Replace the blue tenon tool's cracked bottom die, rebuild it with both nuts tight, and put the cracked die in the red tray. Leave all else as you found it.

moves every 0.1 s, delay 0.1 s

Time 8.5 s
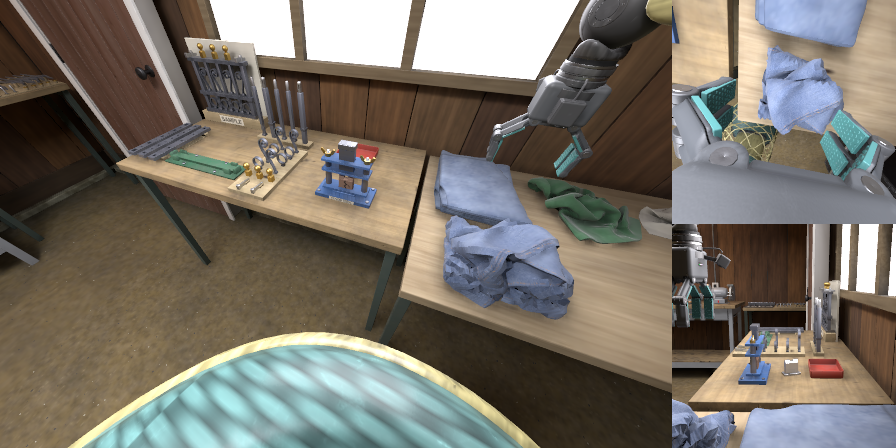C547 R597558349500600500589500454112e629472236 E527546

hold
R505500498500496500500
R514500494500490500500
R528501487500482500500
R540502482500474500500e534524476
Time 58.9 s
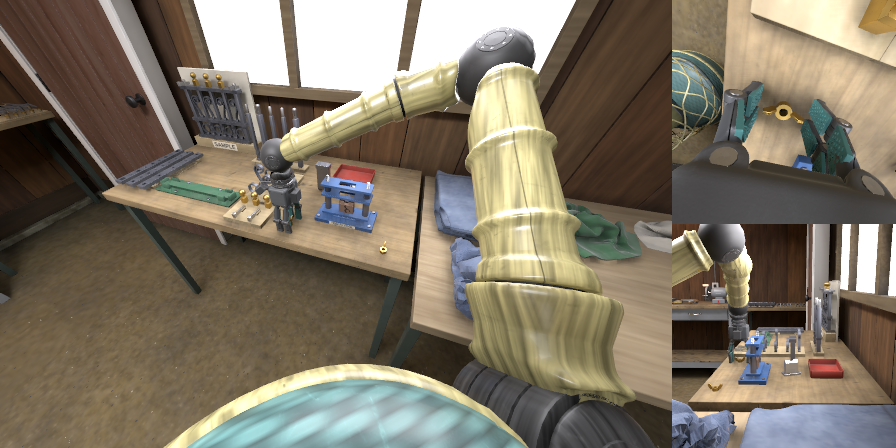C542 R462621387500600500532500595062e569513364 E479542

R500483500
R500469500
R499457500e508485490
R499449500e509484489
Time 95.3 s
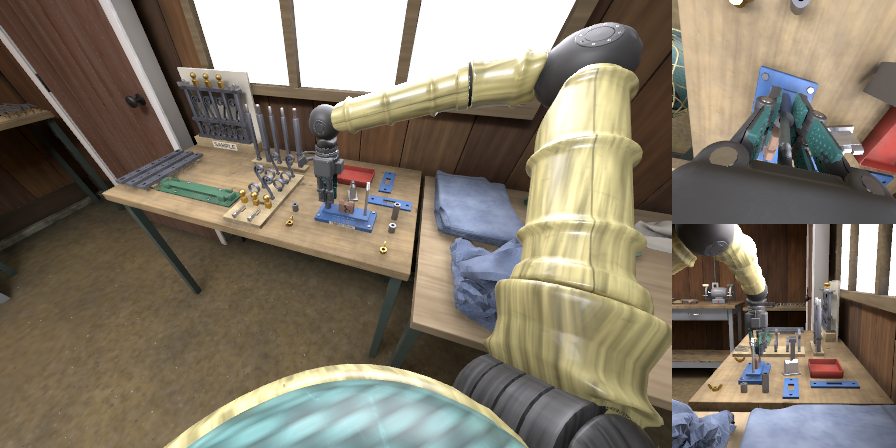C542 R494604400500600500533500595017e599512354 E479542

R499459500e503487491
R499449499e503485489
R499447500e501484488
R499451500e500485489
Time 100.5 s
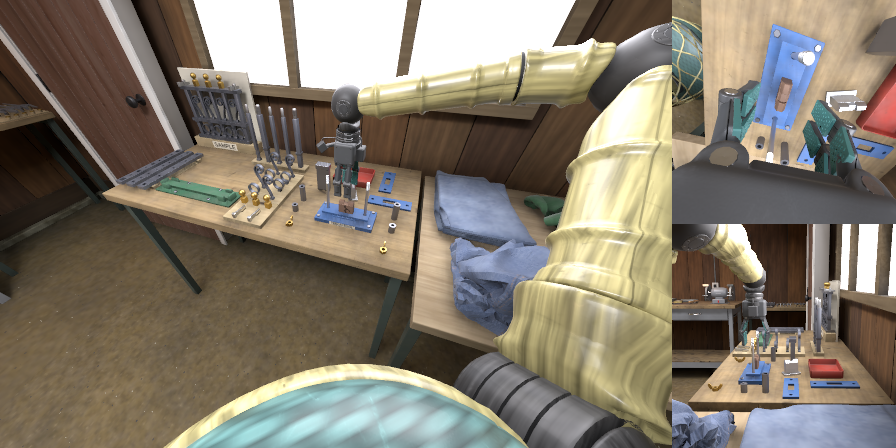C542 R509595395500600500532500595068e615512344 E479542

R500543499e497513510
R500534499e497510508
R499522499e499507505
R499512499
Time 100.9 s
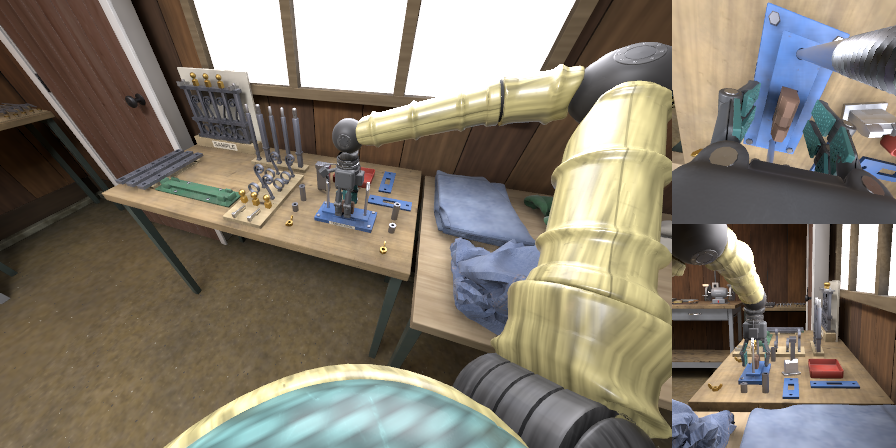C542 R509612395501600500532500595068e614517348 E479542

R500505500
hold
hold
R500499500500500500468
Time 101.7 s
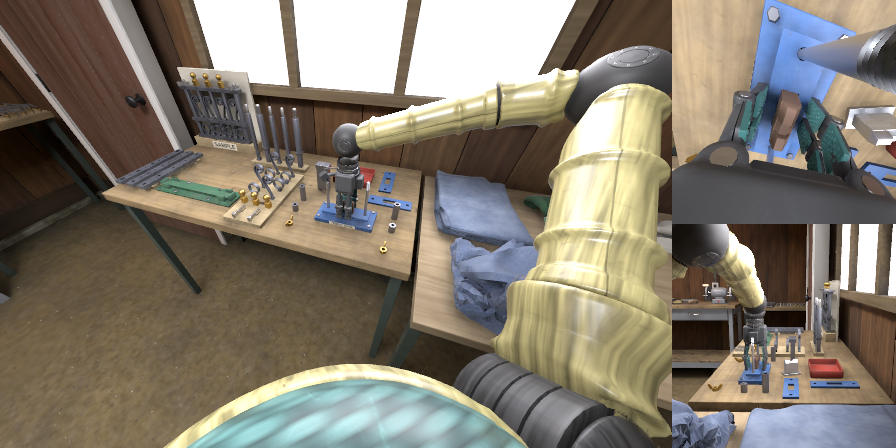C542 R509614395500600500532500595049e614519349 E479542

R499486500
R499471500
R499455499e506487489
R499446499e506486488
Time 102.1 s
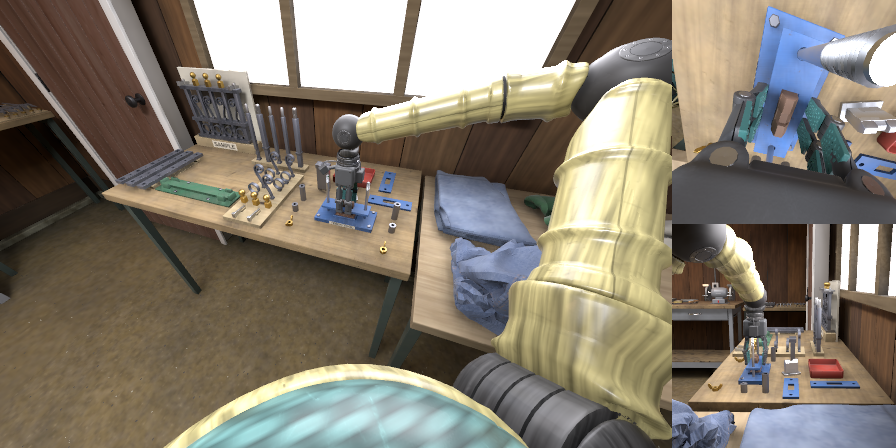C542 R509606395500600500532500595049e614516348 E479542

R500443500e504484487
R500446500500500500500e502484488
R499458499
R499472500
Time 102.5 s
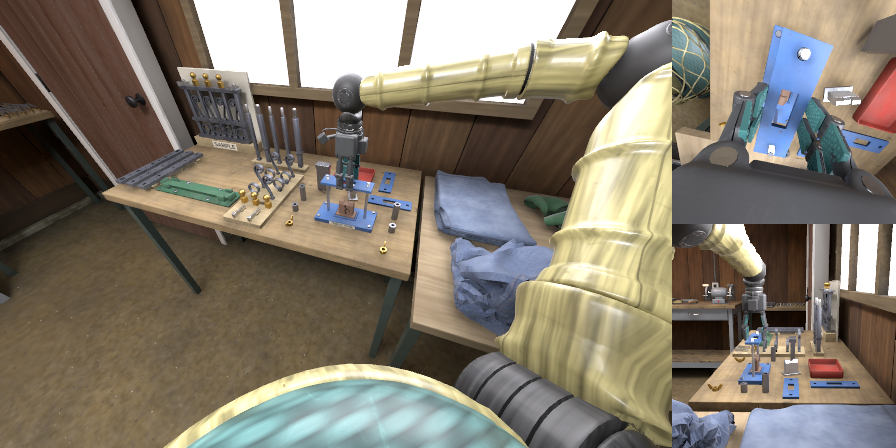C542 R510584395500600500532500595049e616510342 E479542

R499486500
hold
hold
hold
R497494494
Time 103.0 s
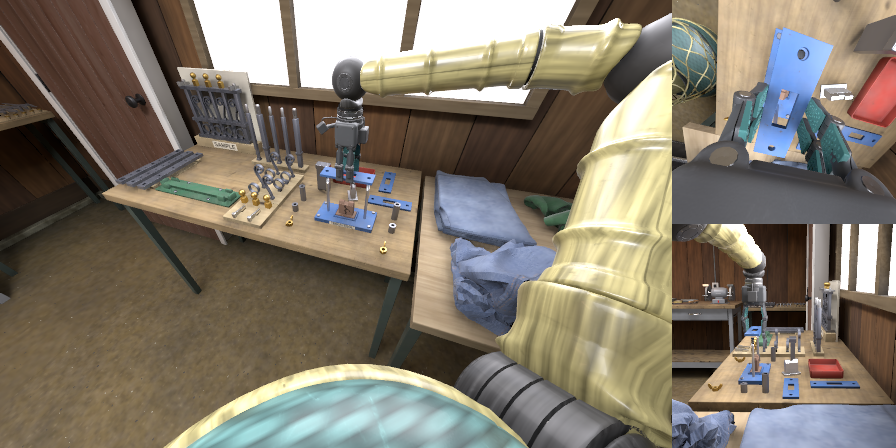C542 R509579395500600500532500595049e616508341 E479542

R495492486
R491498473
R487508462e501497497
R485516457e499498499
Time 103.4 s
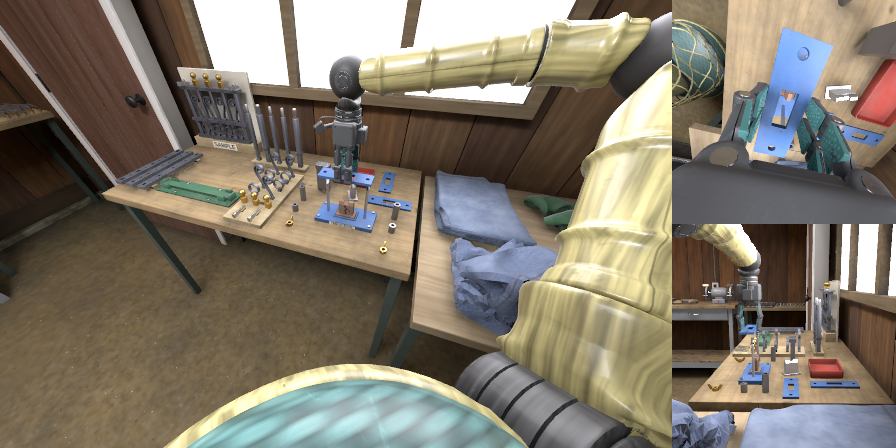C542 R507578389500600500532500595049e616506339 E479542

R486521459e497498501
R488530465e495501505
R491538475e493506509
R495545487e493510512
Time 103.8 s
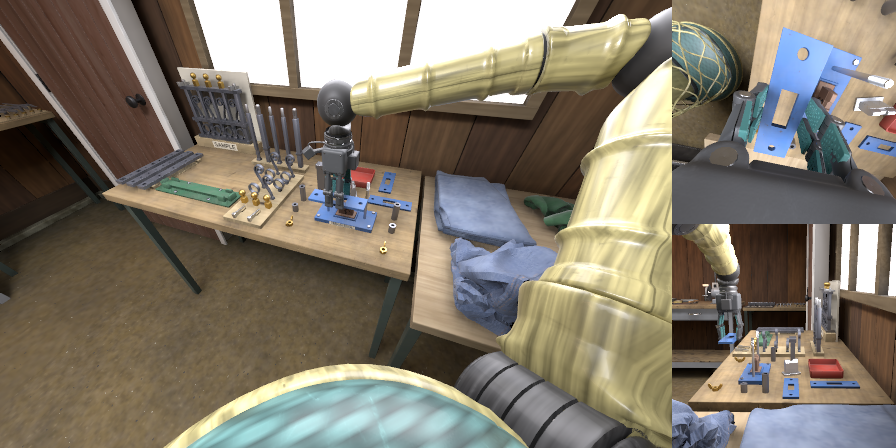C542 R502588372500600501532499595049e614505340 E479542

R499547495e493513514
R500546498e493514514
R500543499e493514514
R500532500
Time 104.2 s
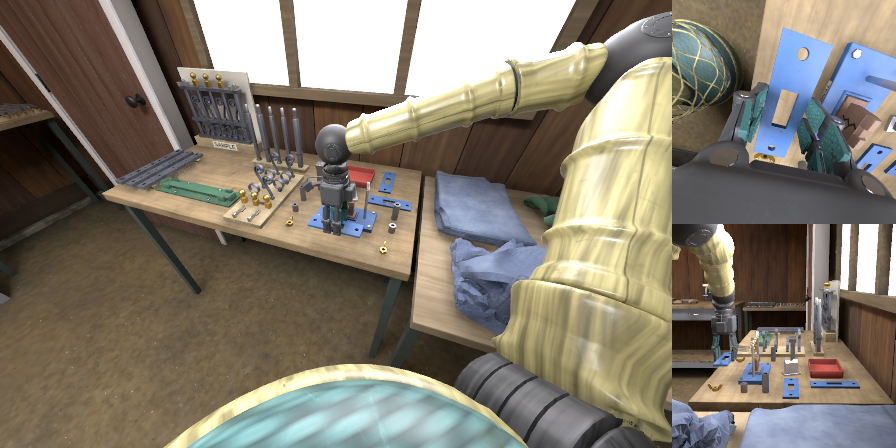C542 R500608368500600500532500595049e611510346 E479542

R500521500
R500512499
R500508499
hold
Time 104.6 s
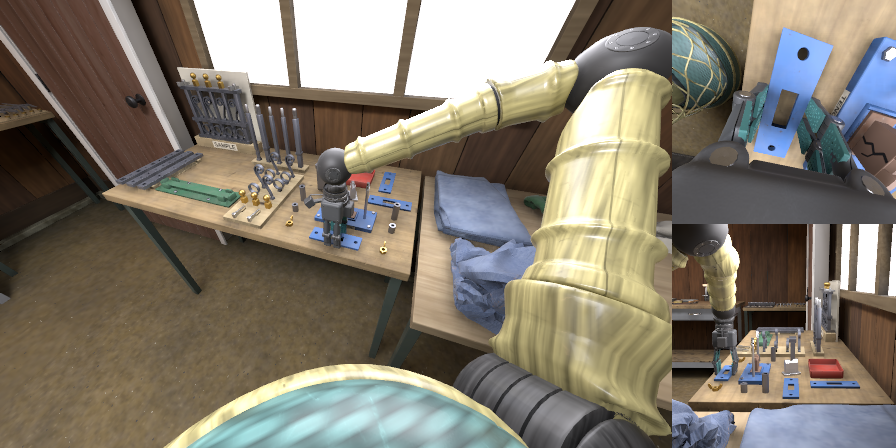C542 R500620368500600500532500595049e608513350 E479542

hold
R500501500500500500514
hold
hold
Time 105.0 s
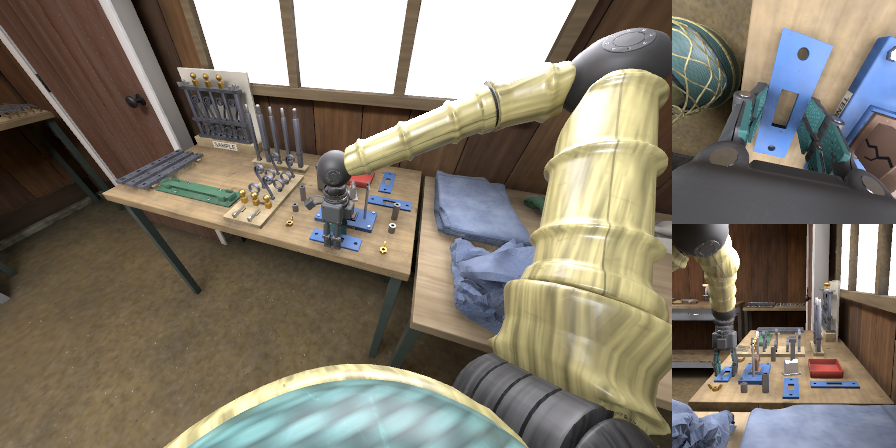C542 R500621368500600500532500595049e608514350 E479542

hold
R500498500
R499489500
R499477500e507495493
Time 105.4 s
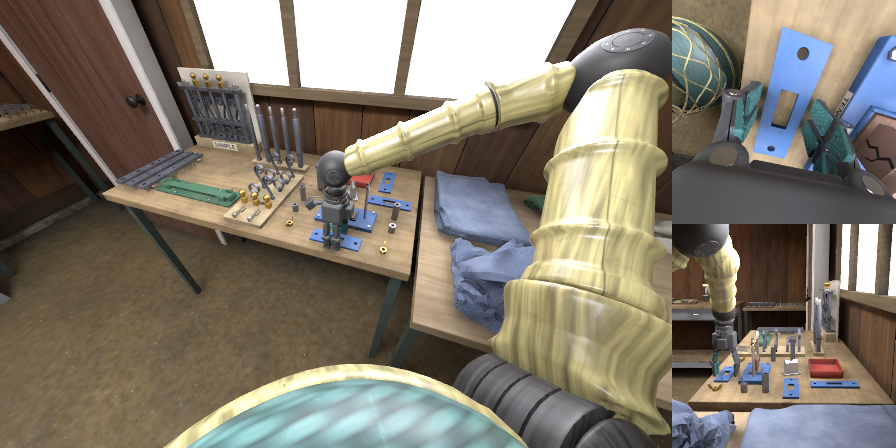C542 R500621368500600500532500595064e608514350 E479542

R501465503e510493489
R504458509e511491487
R506459521e511492488
R510468531e509497492
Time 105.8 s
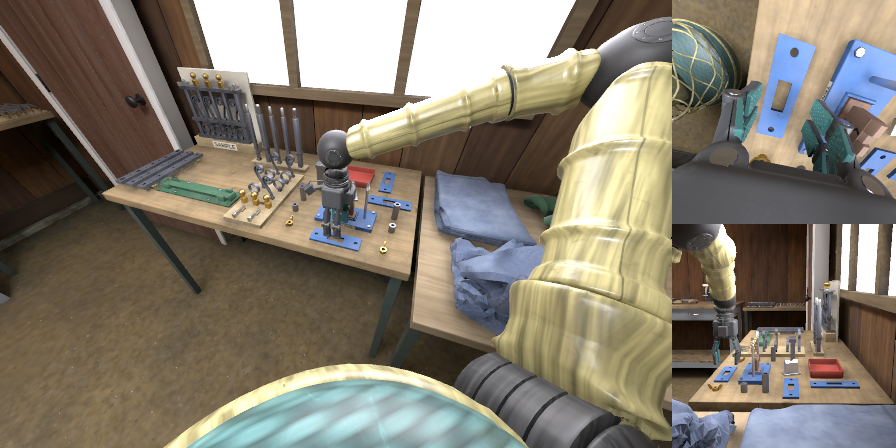C542 R501607370500600500532500595064e612510345 E479542

R513479539e507503497
R514489543500500500482e504507502
R512506539e501510506
R510522531e498512509
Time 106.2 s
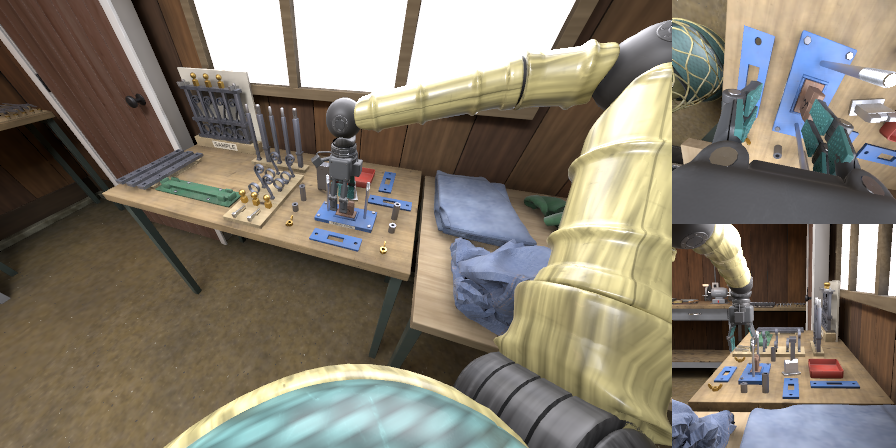C542 R506597386500600499532501595064e615511344 E479542

R506528518e497511509
R502527507e496509508
R500519501e498506505
R499511499e499504503
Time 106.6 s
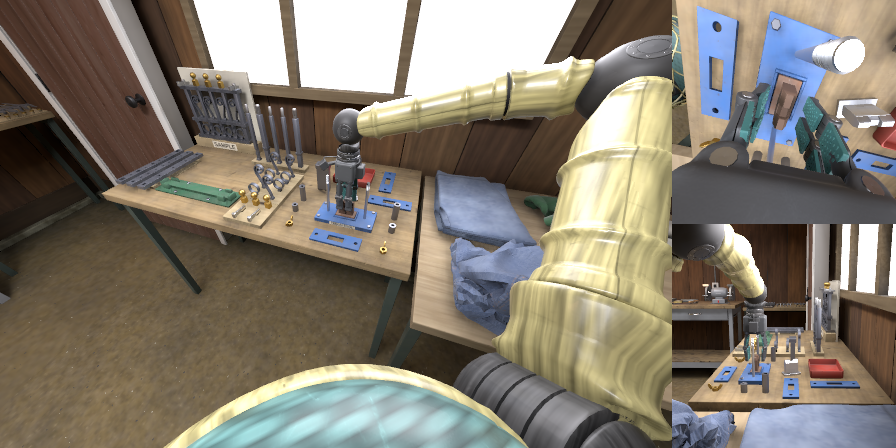C542 R509607395500600499532501595046e614516347 E479542

R500504499
R500501499
hold
R499500500500500500462
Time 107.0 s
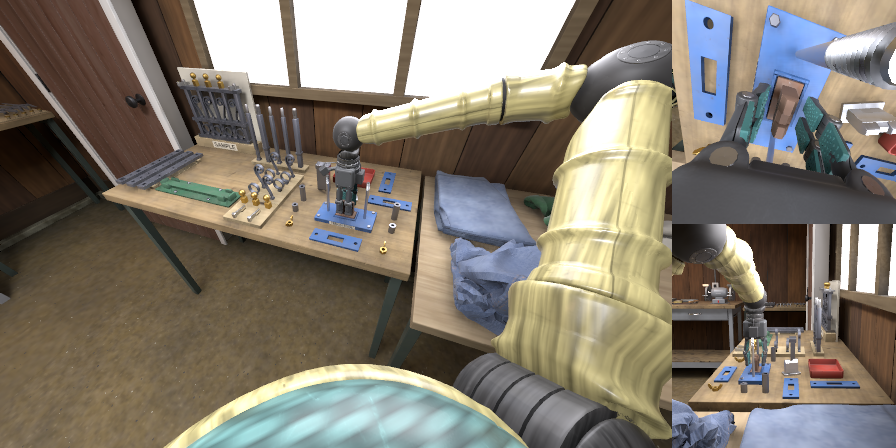C542 R509610395500600500532500595046e614517348 E479542

hold
hold
hold
R500498499
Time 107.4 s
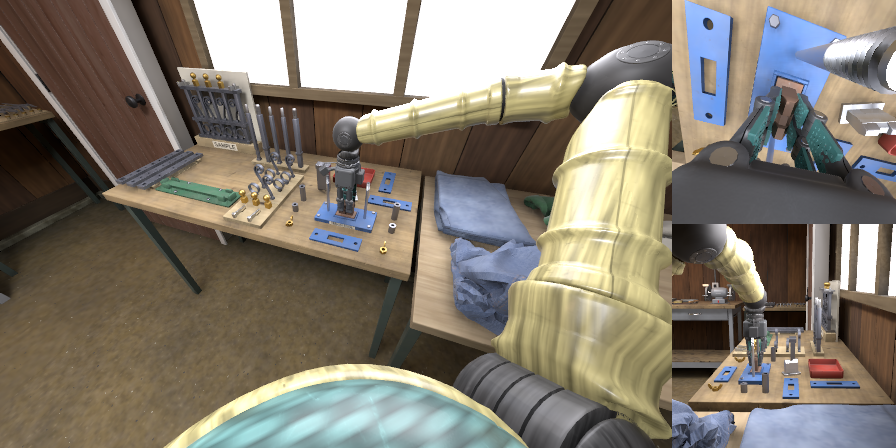C542 R509610395500600500532500595018e614517348 E479542

R500491499
R500483499
R499480500
R499482500
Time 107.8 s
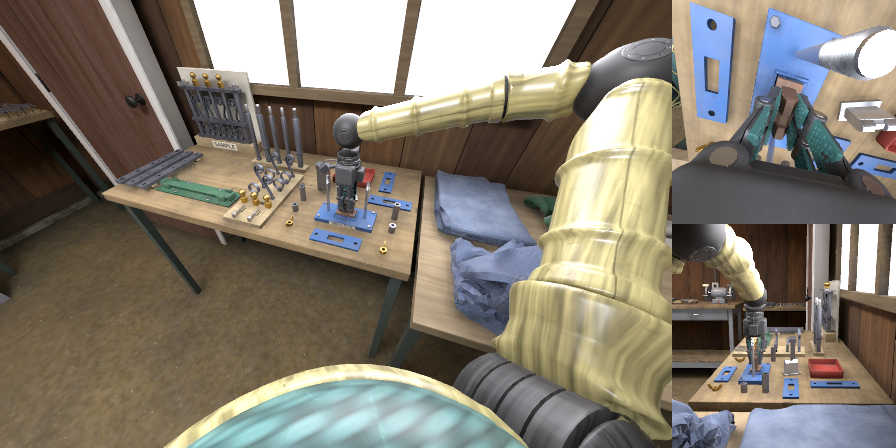C542 R509607395500600499532501595019e615516347 E479542

R499489500
hold
hold
R500488504e501500499
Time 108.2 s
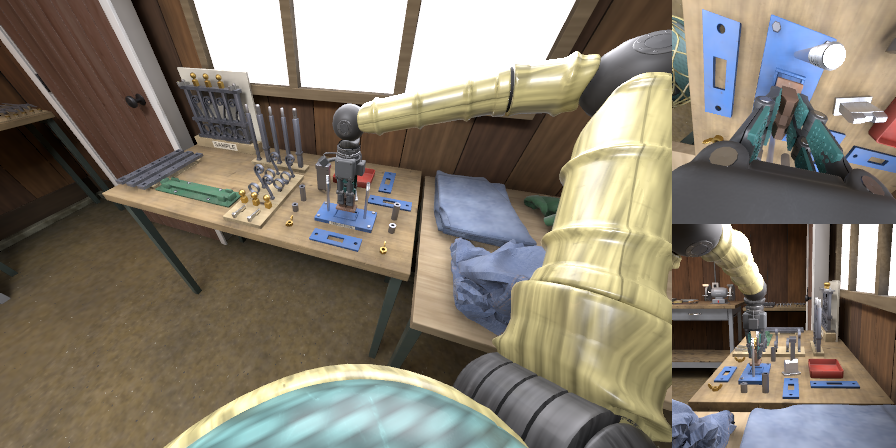C542 R509603395500600500532501595019e615514346 E479542

R502478511
R504480527
R507490542e490502508
R508497551e488507512
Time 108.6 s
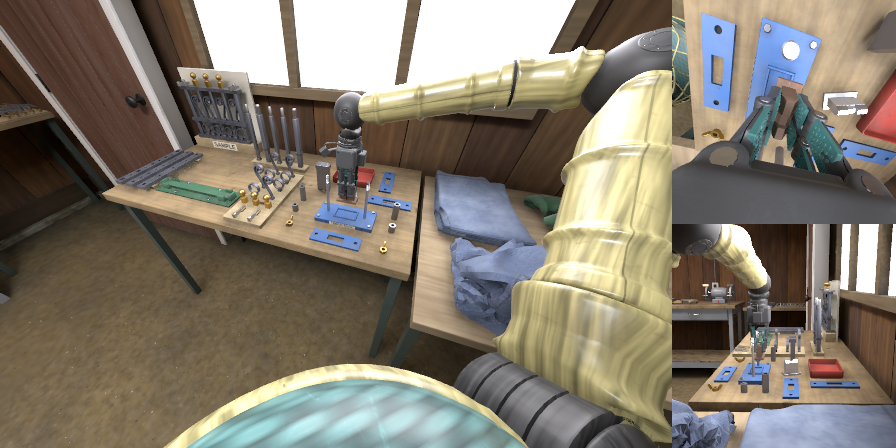C542 R510596401500600500532500595019e614513346 E479542

R509498554e485507513
R509497552e483506513
R508497552502501499500e481506514
R508497553e479507515
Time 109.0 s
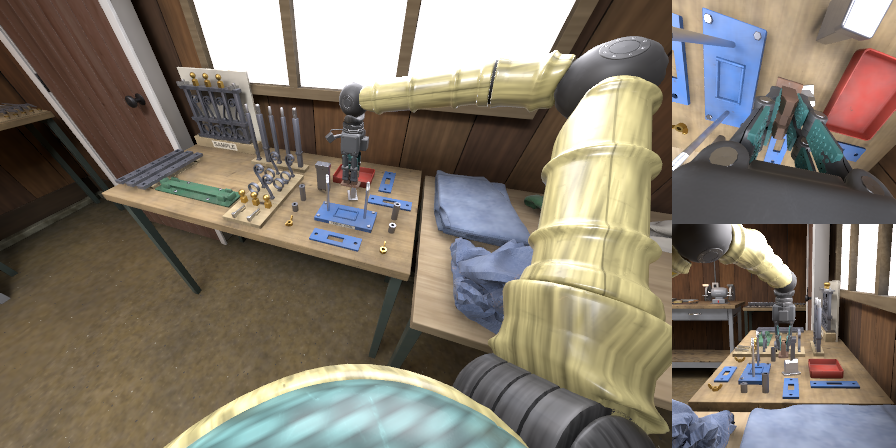C542 R514596423500600499532501595019e608516351 E479542

R508498553e478509516
R508498552
R507499550501500500500
R505508537
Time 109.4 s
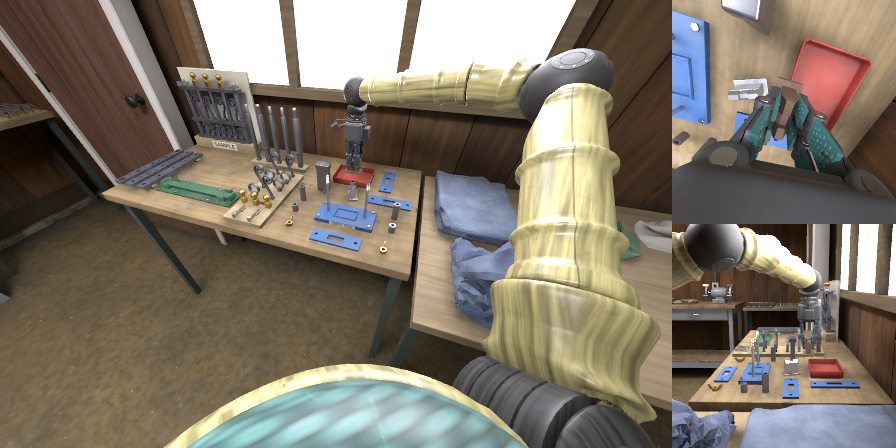C542 R518596446500600499533501594019e598520358 E479542

R503516523
R502516510
R500510503
hold
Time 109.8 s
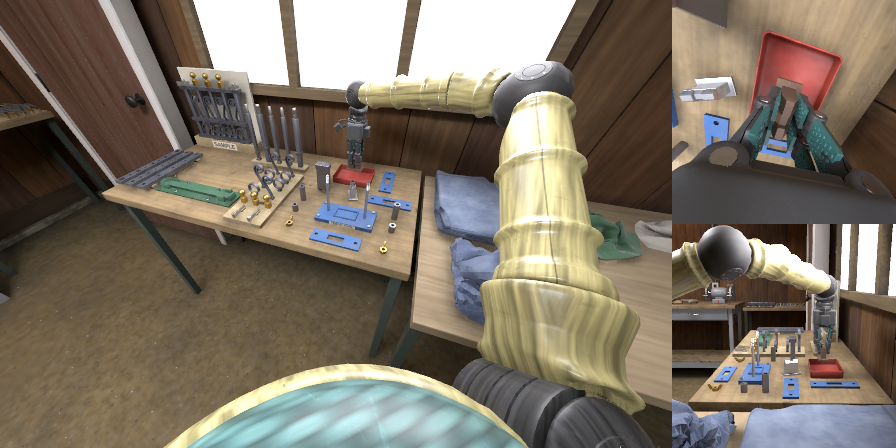C542 R520601458500600500533500594019e591525363 E479542

R499499498
hold
hold
hold
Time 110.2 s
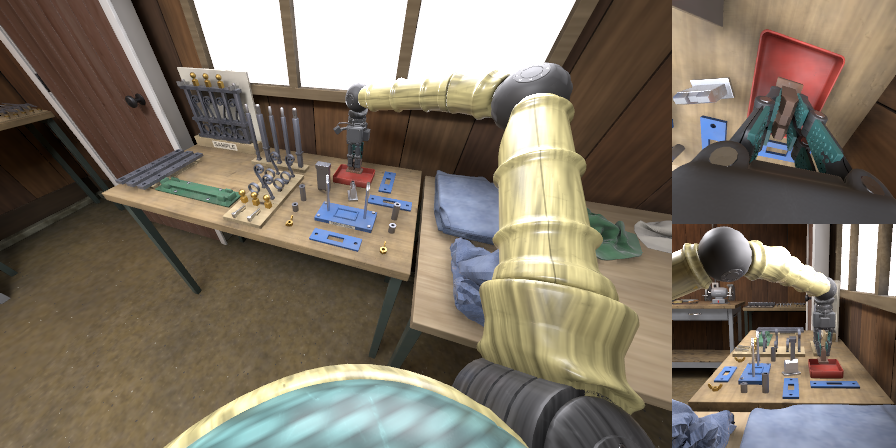C542 R520603458500600500533500594019e591525363 E479542

hold
R500496499
hold
hold
hold
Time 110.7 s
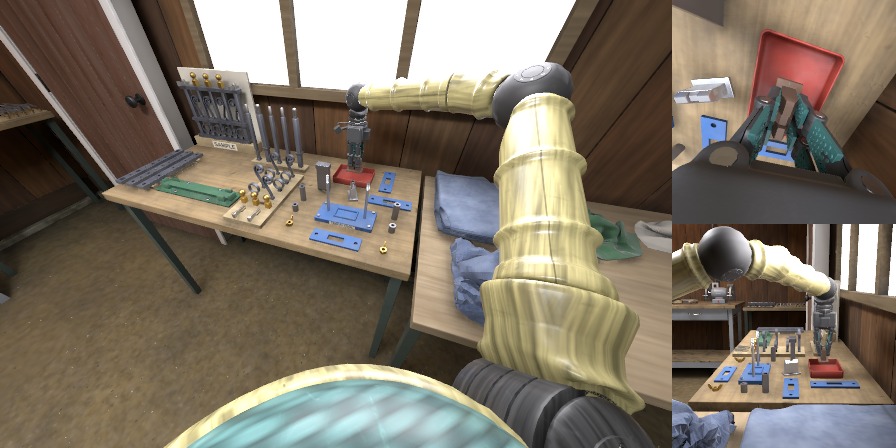C542 R520603458500600500533500594019e592525363 E479542

R499508499e501507503
R499517499
R500520500
R500515500
